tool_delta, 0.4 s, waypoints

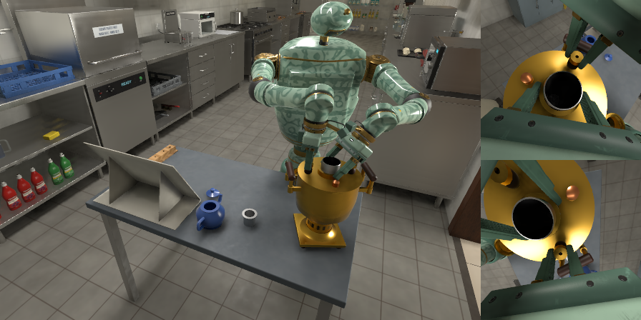R 219 479 760, -1 100 1, -35 0 -94, 23. L 293 497 760, -62 77 -13, -21 0 98, 74. Base. Camera 788, 0 52 85, 100 0 0

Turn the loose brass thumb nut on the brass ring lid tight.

R501501500500501609477 L501502500499500501490 B500500500
